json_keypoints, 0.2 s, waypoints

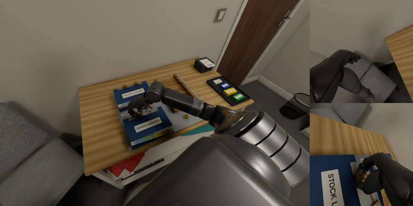R 427 -215 83, -1 0 -100, 82 57 -1, 18, tips 13 30 124, 24 64 125, 6 63 124, -10 40 58, -21 40 53. L 525 172 441, 0 0 -100, -100 0 0, 96, tips 15 12 123, 21 -106 124, 4 -106 125, -13 -107 122, -28 -104 102. Base. Head -38 50. Camera 54 -49 663, 50 -39 -77, -62 -79 0
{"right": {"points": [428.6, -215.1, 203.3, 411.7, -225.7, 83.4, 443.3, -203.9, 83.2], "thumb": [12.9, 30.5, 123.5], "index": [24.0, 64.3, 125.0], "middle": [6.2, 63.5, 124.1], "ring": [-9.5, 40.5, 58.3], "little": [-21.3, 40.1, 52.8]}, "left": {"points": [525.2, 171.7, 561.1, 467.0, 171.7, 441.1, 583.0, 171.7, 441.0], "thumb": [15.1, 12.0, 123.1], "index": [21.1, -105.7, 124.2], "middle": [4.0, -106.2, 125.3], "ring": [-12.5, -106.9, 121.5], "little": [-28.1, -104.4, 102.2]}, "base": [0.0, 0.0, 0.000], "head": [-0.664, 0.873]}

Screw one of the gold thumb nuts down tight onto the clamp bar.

{"right": {"points": [427.7, -213.8, 203.5, 415.6, -214.7, 83.5, 439.4, -213.0, 83.4], "thumb": [18.8, 48.9, 118.1], "index": [21.8, 51.3, 120.8], "middle": [5.6, 53.8, 120.9], "ring": [-9.5, 41.3, 57.2], "little": [-21.1, 40.5, 51.8]}, "left": {"points": [524.8, 172.8, 560.9, 466.7, 172.7, 441.0, 582.7, 172.8, 440.9]}, "base": [-0.1, -0.1, 0.000]}
